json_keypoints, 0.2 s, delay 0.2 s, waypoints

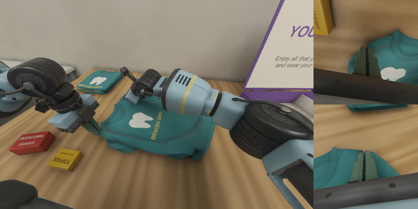R 624 245 45, 40 66 -63, 91 -21 36, 3. L 404 267 45, 4 -21 -98, 100 -5 5, 3. Base. Head 12 42. Camera 242 18 359, 73 16 -67, 21 -98 0
{"right": {"points": [575.8, 165.9, 120.5, 613.9, 247.7, 40.6, 634.4, 242.9, 48.7]}, "left": {"points": [399.2, 292.0, 162.8, 415.0, 266.8, 46.0, 392.4, 268.0, 44.9]}, "base": [0.0, 0.0, 0.000], "head": [0.211, 0.733]}

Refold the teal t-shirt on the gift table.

{"right": {"points": [575.2, 169.5, 106.1, 603.7, 254.4, 23.0, 645.0, 244.7, 39.8]}, "left": {"points": [398.7, 295.8, 150.6, 413.2, 270.2, 33.8, 393.1, 271.3, 32.8]}, "base": [0.1, 0.1, 0.000], "head": [0.208, 0.731]}
